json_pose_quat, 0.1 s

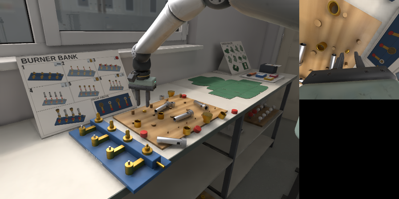R 402 -541 53, -4 -5 -100, 75 -66 0, 33. Base. Camera 655 156 358, -35 -86 -36, -93 37 1
{"arm": {"position": [0.402, -0.541, 0.053], "rotation": [0.012, 0.911, 0.412, -0.029], "gripper": 0.033}, "base": [0.000, 0.000, 0.000]}

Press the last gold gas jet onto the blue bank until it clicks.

{"arm": {"position": [0.402, -0.541, 0.054], "rotation": [0.010, 0.966, 0.254, -0.039]}}
